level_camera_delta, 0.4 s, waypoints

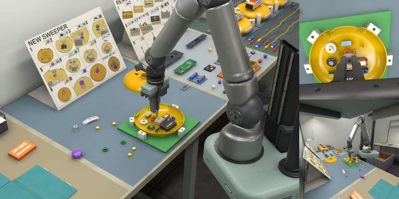R 24 1042 1422, 0 100 -1, 64 1 77, 10. Base. Camera 1112, 0 58 82, 100 0 0

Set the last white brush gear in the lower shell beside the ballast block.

R509510538501500500490 B500500500
